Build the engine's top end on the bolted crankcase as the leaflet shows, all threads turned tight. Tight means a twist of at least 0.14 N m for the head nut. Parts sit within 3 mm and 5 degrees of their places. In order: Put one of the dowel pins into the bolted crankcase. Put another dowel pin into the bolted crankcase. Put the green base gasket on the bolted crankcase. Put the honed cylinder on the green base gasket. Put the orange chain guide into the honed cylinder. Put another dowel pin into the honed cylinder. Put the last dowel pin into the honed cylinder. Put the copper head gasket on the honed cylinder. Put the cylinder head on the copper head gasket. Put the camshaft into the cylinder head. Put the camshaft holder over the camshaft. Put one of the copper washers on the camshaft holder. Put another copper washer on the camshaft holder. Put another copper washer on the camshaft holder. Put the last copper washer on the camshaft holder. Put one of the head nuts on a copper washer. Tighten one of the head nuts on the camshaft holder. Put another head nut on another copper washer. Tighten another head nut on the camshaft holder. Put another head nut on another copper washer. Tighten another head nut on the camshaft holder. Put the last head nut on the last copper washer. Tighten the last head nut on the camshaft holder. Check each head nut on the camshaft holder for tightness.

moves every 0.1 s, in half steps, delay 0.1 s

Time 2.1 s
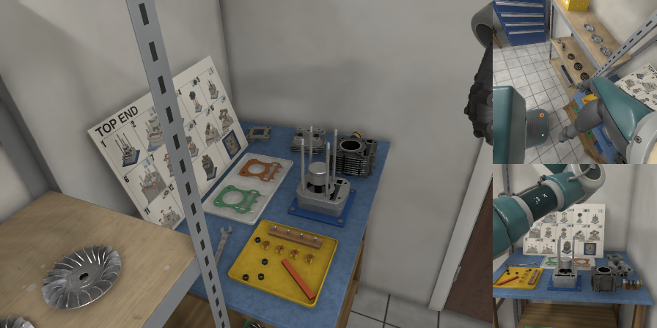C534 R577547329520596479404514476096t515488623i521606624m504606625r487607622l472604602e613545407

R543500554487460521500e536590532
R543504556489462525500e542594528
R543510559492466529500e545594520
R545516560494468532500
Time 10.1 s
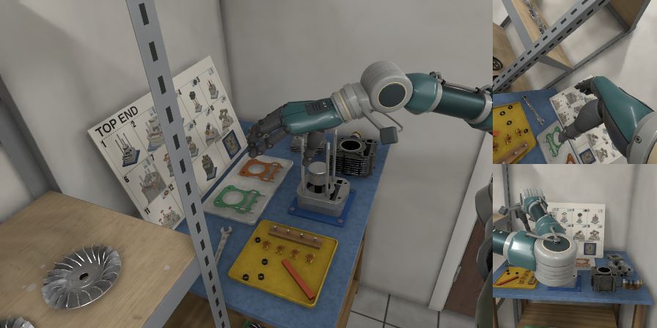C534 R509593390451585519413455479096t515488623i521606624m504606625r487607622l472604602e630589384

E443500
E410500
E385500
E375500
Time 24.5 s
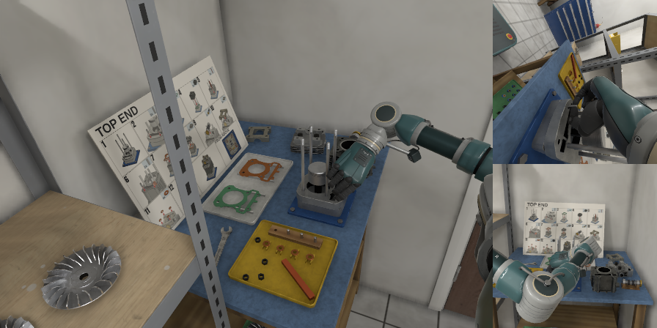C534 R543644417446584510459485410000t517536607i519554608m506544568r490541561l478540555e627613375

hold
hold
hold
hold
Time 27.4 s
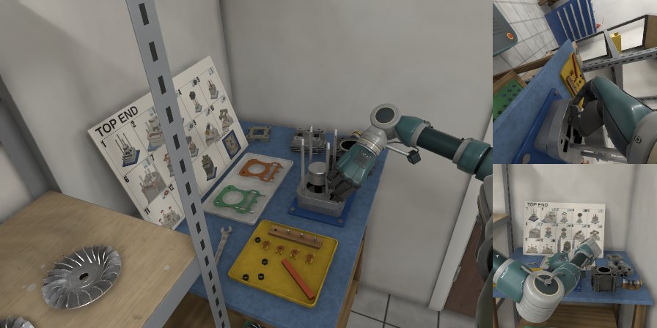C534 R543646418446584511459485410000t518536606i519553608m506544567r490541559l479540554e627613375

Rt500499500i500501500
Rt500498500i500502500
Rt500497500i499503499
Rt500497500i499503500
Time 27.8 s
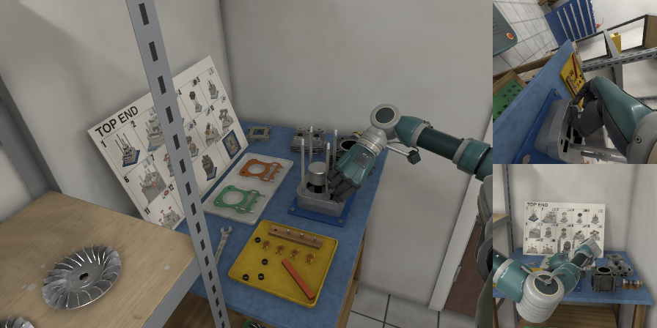C534 R543646418446584511459485410000t517534606i519555608m506544567r490541559l479540554e627613375

Rt500495500i499508500m500500502r500500502l500500502
Rt500497500m500500505l500499502
Rt500499500m500500505l500499503
Rm500500505r500500502l500499504
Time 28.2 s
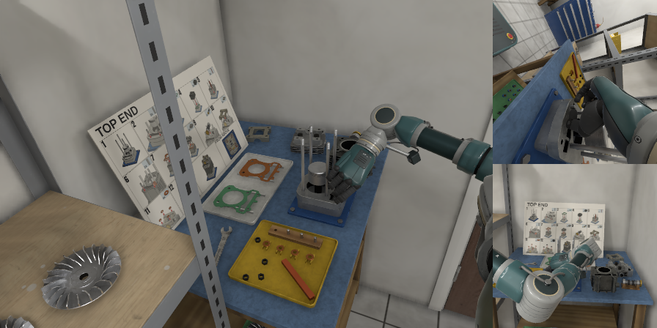C534 R543646418446584511459485410008t517530606i518563608m506544570r490541561l479540555e627613375

R500492498m500500502l500500504
R503478496m500500502r500500502l500500505
R505470495r500500502l500500504
R505472495l500500501
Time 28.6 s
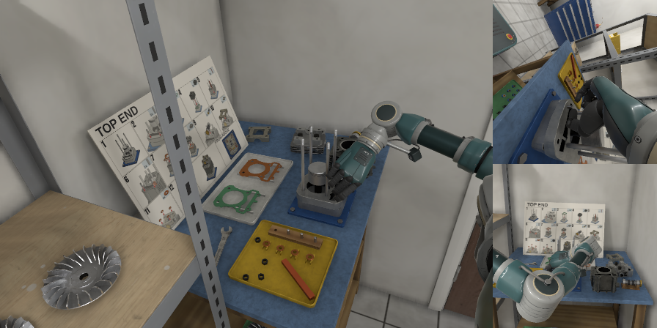C534 R543643417446584511459485410008t517531606i518564608m506543573r490541564l479539561e628612375

R503478496r500500502l500500499
R503488496r500499501
Rl500500499
R500498498
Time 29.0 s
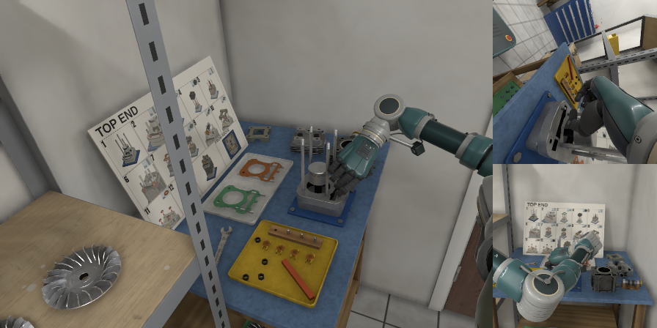C534 R544639417446584510459485410008t517531606i518564608m506543574r490541566l478539560e628612375

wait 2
Rr500500501
R504496491500504500500
R512490476500512500500
R499490461500524500500
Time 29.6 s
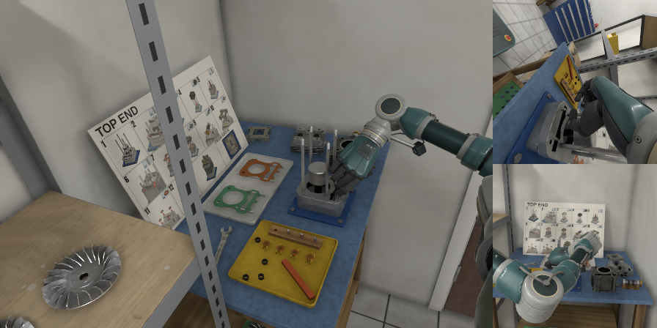C534 R544639417446584511458485410008t517531606i518564608m506543574r490540566l478539560e629612374

R455500453502536500500e519520461
R414512456502544500500
R396522465500546500500
R395528475500546500500
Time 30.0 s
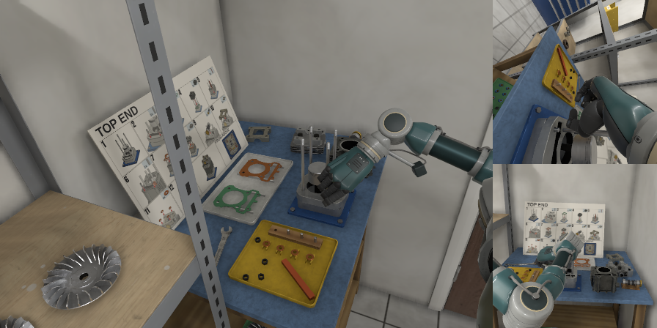C534 R534640408452584526435486426008t517531606i518564608m506543574r490540566l478539560e632616366

R396532480502546500500
R406534481502542502500
R427536485502534502500
R453530490502524502500
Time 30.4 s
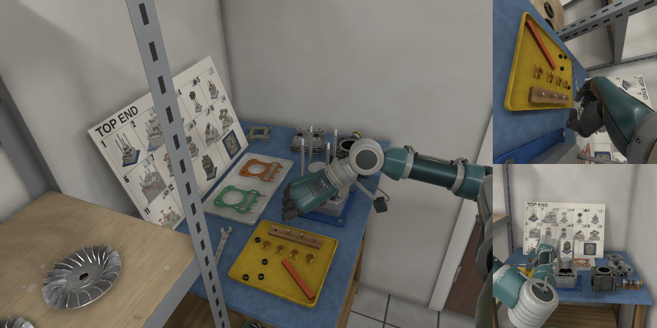C534 R514647405463584539415485450008t517531606i518564608m506543574r490540566l478539560e627618371

R477518494502514502500
R492508497
R498504498
hold
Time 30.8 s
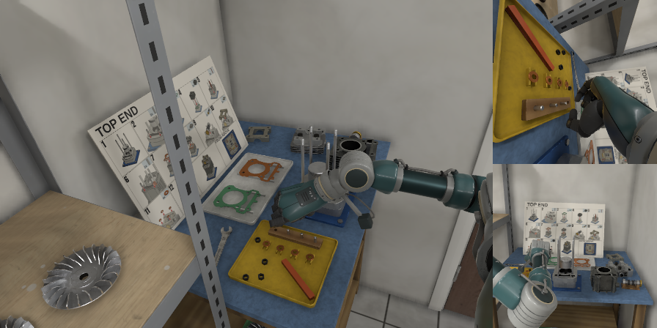C534 R509650404466584542411485457008t517531606i518564608m506543574r490540566l478539560e624621371

hold
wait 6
R501502492500502500500
R502504486
R503504484
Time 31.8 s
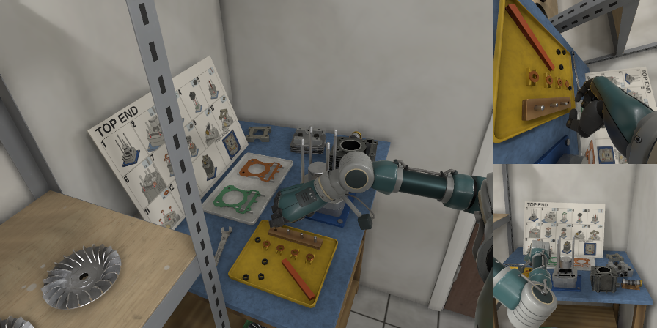C534 R509651404466584543411485458008t517531606i518564608m506543574r490540566l478539560e624622371

R502504488
R501506494
R501508496
R500510498
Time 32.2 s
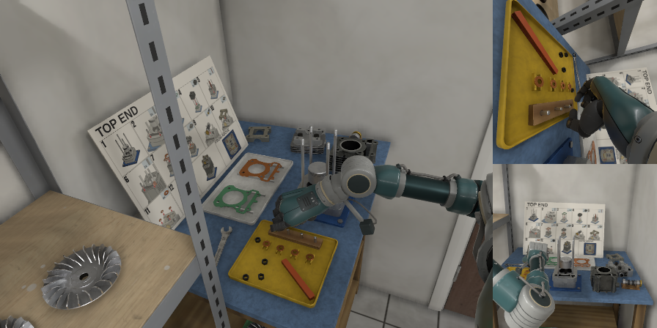C534 R510652402466584543411485458008t517531606i518564608m506543574r490540566l478539560e624623369

R500514498
R498514498
R498512498
R500508498
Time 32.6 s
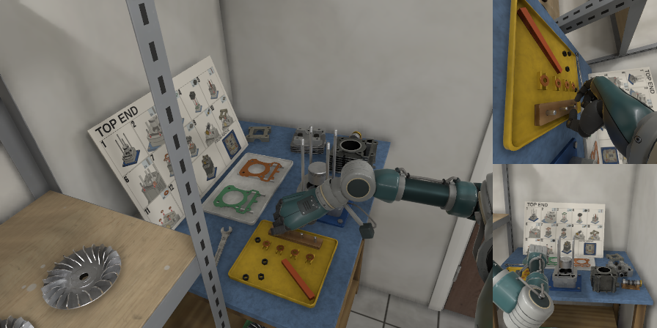C534 R510655402466584543410485458008t517531606i518564608m506543574r490540566l478539560e624623368

hold
hold
hold
Rt500505500i501495500
hold
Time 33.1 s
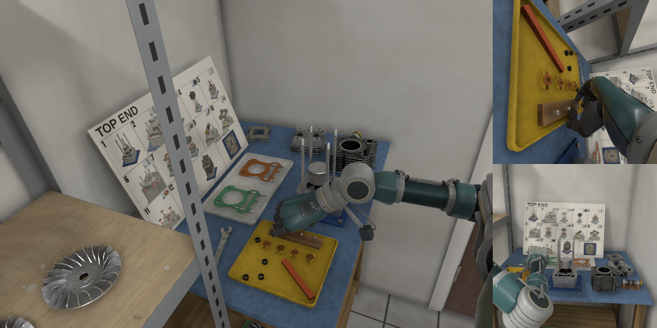C534 R510656402466584543410485458008t517531606i518564608m506543574r490540566l478539560e624624368

Ri500495500
Ri500495500
Rt500501500i500495500
Rt500501500i501495500
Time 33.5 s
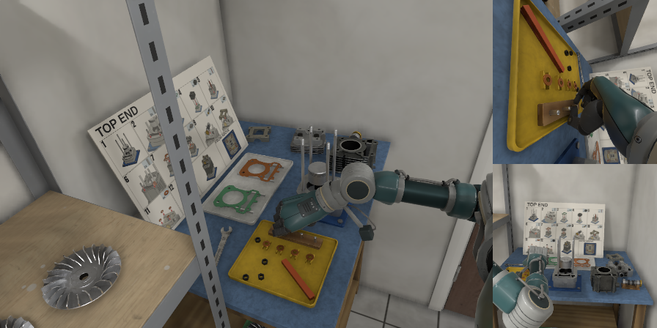C534 R510656402466584543410485458000t517536606i518557608m506543574r490540566l478539560e624624368

Rt500502500i501495499
Rt500499499i500498499r500500499
Rt500501498i500498498m500500498r500500497l501500497
Rm500500497
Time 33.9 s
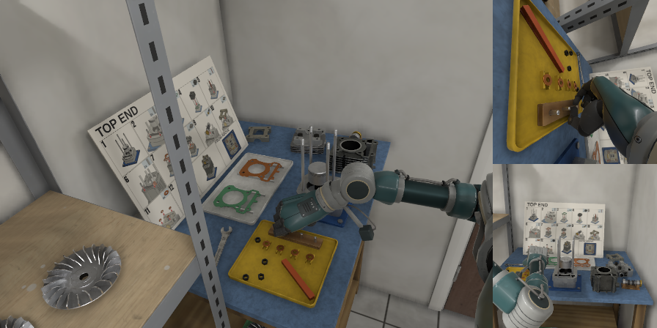C534 R510656402466584543410485458000t517535606i519554608m506543574r490540566l478539560e624624368

Rt501504499i501497499m500500497r500500497
Rm500500497r500500497l500500497
Rm500500497
Rm500500497r499501498l500501498
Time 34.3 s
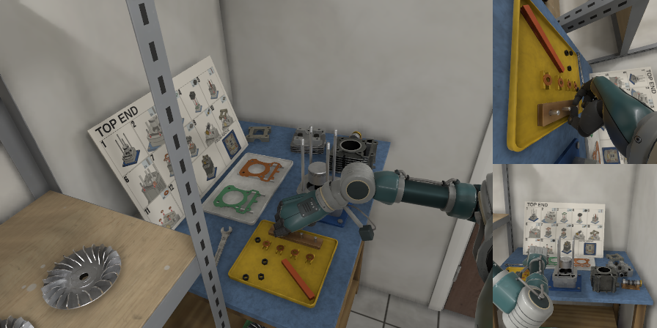C534 R510656402466584543410485458000t517536606i519553608m507544570r491540562l479539557e624624368

Rr499501498
Rm500500498l500501499
Rt500502499i500498499m500500499
Rt500501500i500499500m500500501r500500501l500499500
Rt500499500i500501500
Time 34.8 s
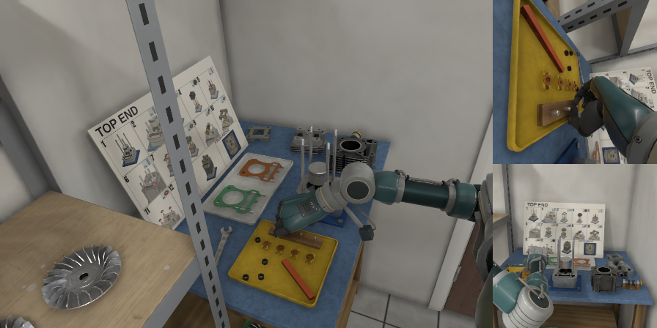C534 R510656402466584543410485458000t517536606i519553608m507544567r490541560l478540554e624624368

Rt500498500i500502500
Rt500497500i500503500
Rt500497500i500503500
Rt500495500i499508500m500500502r500500502l501500502
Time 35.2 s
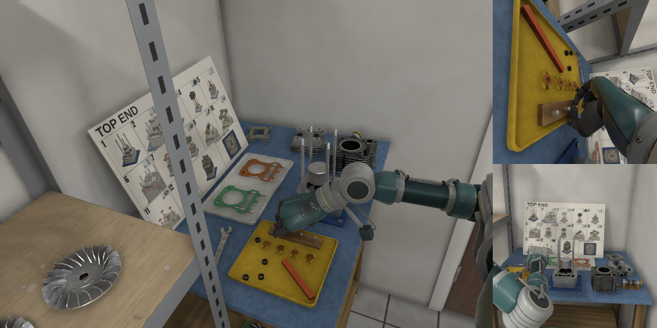C534 R510656402466584543410485458000t517534606i519555608m507544568r490541561l478539555e624624368

Rt500497500i499507499m500500504
Rt500499500m500500504r500500502l501499502
Rm500500504r500500502l500500502
Ri499500500r500500502l500500502
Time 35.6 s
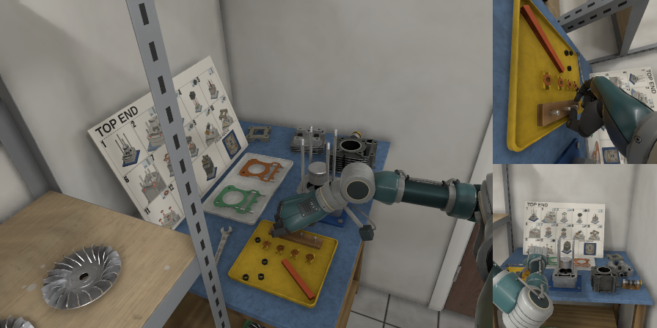C534 R510656402466584543410485458008t517530606i518563608m507544572r490541563l479539557e624624368

R498500500r500500502
R498500502l500500502
Rr500499501
hold
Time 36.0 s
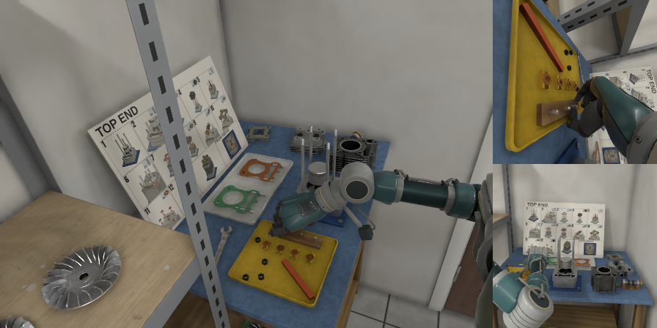C534 R509656402466584543411485458007t517531606i518563608m507543574r490541565l478539559e624624368

hold
Rt500504500i500496500
Rt500505500i500495500
Ri501495500
Ri501495500
Ri501495500
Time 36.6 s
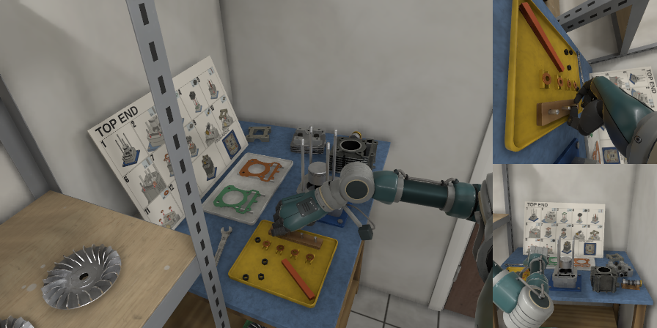C534 R509656402466584543411485458001t517535606i518559608m507543574r490540566l478539560e624624369

Rt500501500i500495500
Rt500498500i500499500
Rt500500499i500499499m500500499l501500499
Rt501502498i501498498m500500497r500500497l501500497
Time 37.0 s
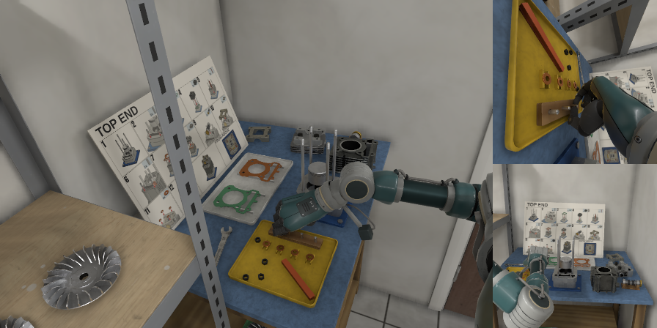C534 R509656402466584543410485458000t517535607i519555608m507543574r490540566l478539560e624624369

Rt501503498i501496498
Rm500500497r500500497l501500497
Ri500497499m500500497r500500497l501500498
Rm500500497l500501498
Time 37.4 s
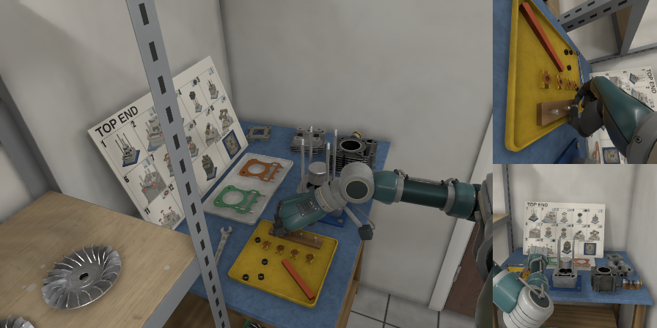C534 R509656402466584543410485458000t518536606i519554607m507544571r490540563l479539557e624624369

R500496498m500500497r500501498
R500490498t500503499l500501499
R500484498
R498482498r500501499l500501499
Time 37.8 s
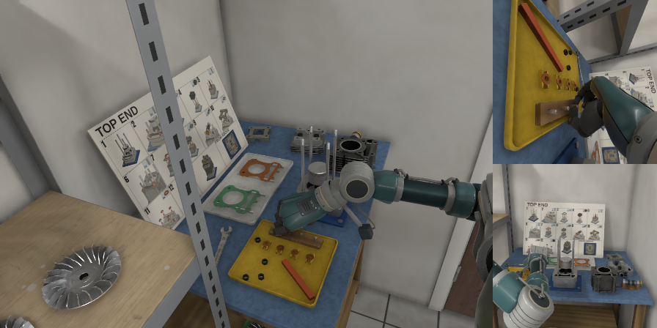C534 R509655402466584543410485458000t518535606i519553607m507544567r490540560l479540555e624623369

R504478499
R516466501500494500500
R538458505500484500500
R567452512500476500500e543464485
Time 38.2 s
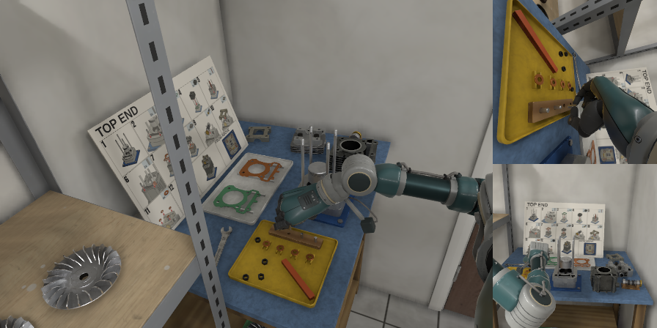C534 R511650402465584542411485457000t518536606i519553608m507544567r490541559l478541554e625621370

R592456518500470500500e544478467
R606462523500468500500e540490460
R609470527500468500500
R608476531498468500500
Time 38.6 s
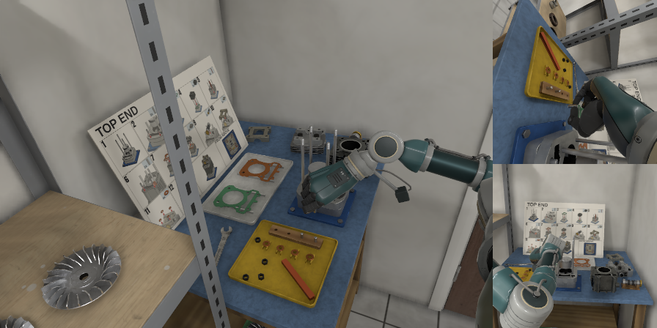C534 R529641406457583535422485440000t518536606i519553608m507544567r490541559l478541554e635615364

R607484537498468498500
R603488547498468498500
R585496560498468498500
R543508577500468500500e469464572
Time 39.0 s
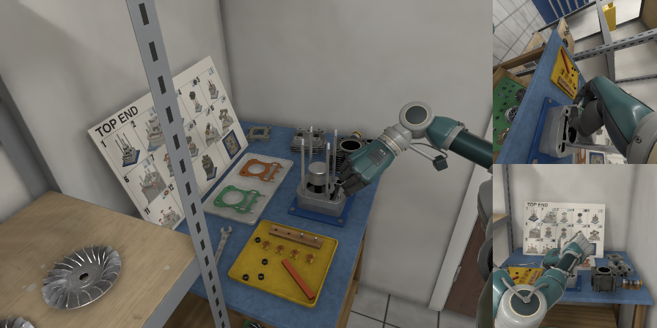C534 R549637413451583525436485425000t518536606i519553608m507544567r490541559l478541554e637614362

R501516584500470498500
R470516566500476498500
R460512540500484498500
R473506517500492498500
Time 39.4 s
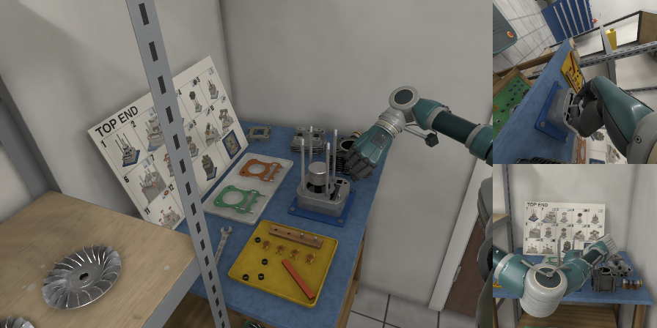C534 R554640429446583512456484412000t518536606i519553608m507544567r490541559l478541554e629606378

R489500504
hold
R498500498t500502500
hold
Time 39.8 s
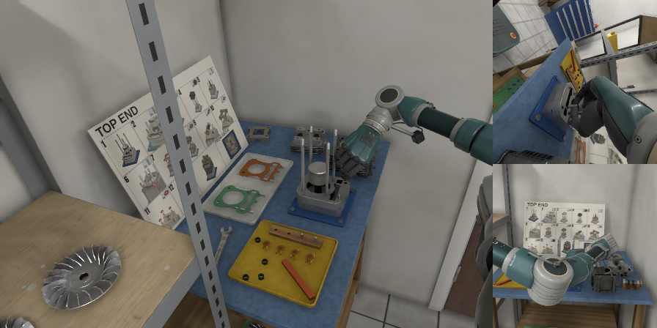C534 R550640432446583510459485410000t518536606i519553608m507544567r490541559l479541554e625604382

hold
hold
hold
Rm500500501r500500501l500499501
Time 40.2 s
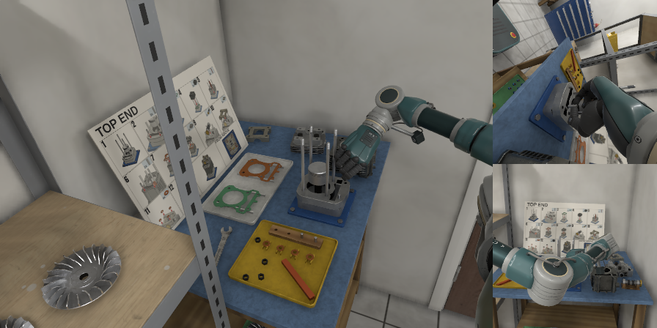C534 R550641432446583510459485410000t517535606i519553608m507544567r490541559l479541554e625604382

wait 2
R500502500
R500504500
hold
R500502500
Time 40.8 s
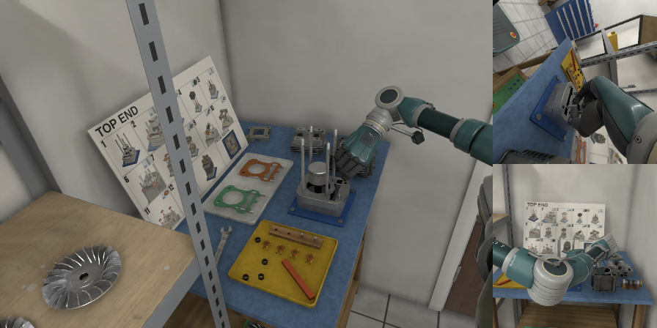C534 R550641432446583510459485410000t517535606i519553608m507544568r490541560l479540555e625604382

R500506500t500504498
R498508498m500500499r500500499l500501499
R498508498
R498508498t501503499
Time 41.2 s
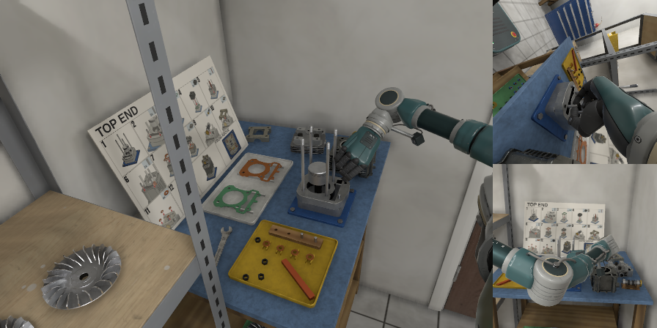C534 R550642432446583511459485410000t517536606i519553608m507544568r490541560l479540555e625605382

R498508498
R498506498
R498504498
R498502498500498498500
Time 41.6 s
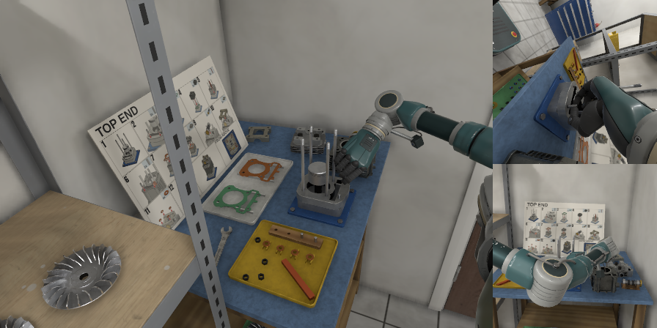C534 R550644432446583511459485410000t517536606i519553608m507544567r490541560l478541554e625605382

R496500497
R497500495
R497500495
R497500495
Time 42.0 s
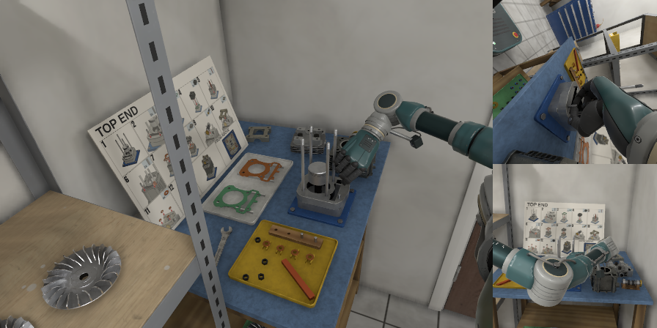C534 R550644432446584510460485410000t517536606i519553608m507544567r490541559l479541554e624605382

hold
hold
hold
hold
hold
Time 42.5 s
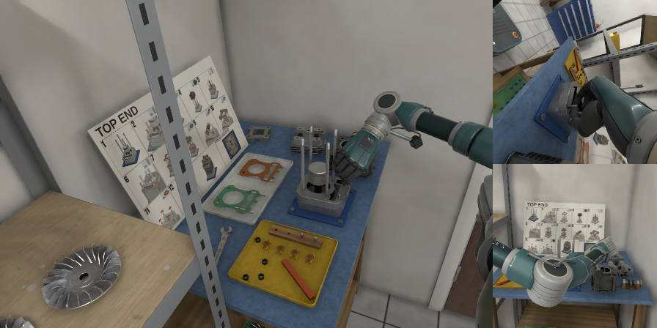C534 R550644432446584510460485410000t517536606i519553608m507544567r490541559l479541554e625605382

hold
hold
R500500498
R500500500e499492504
R500500500
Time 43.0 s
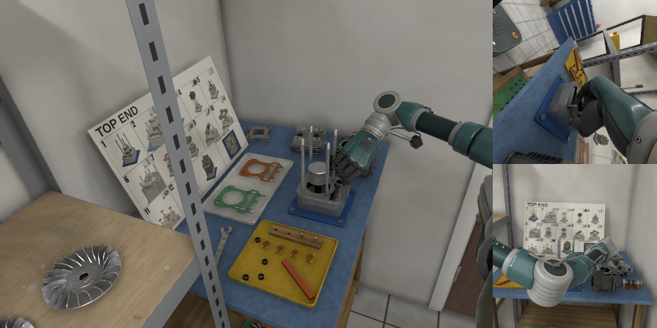C534 R550644432446584510460485410000t517536606i519553608m507544567r490541559l478541554e625605382

R502502500
hold
R500504498
R498504498
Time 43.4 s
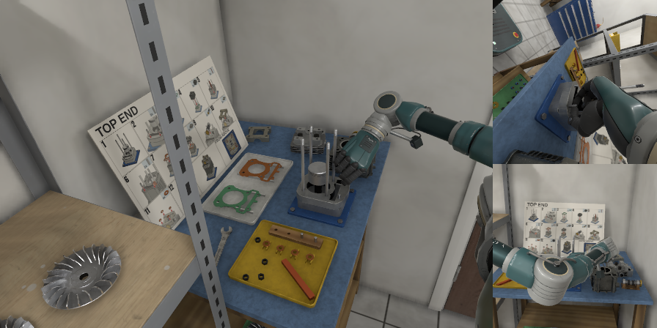C534 R550645432446584510460485410000t517536606i519553608m507544567r490541559l478541554e625604382

hold
R498502498
Rt501504498
hold
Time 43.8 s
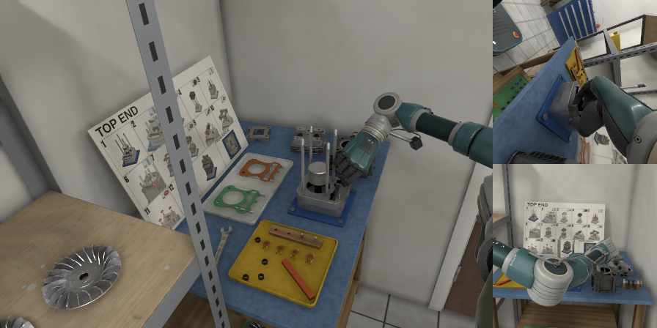C534 R550646432446584510460485410000t517536606i519553608m507544567r490541559l478541554e625605382

hold
Rt500502499i500499499
Rt500500501i500499500
Rt500499500i500501500
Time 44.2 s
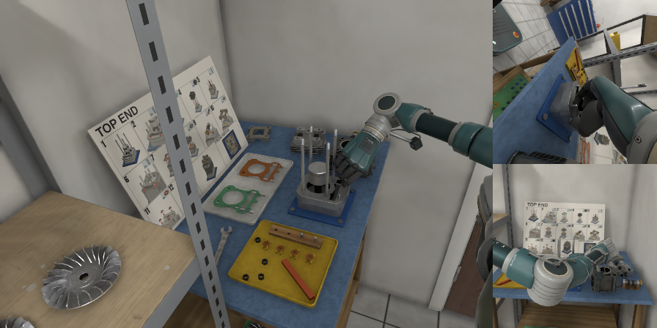C534 R550646432446584510460485410000t517536606i519554608m507544567r490541559l478541554e625605382

Rt500498500i500502500
Rt500497500i500503500
Rt500497500
Rt500495500i499507500m500500503r500500502l500500502
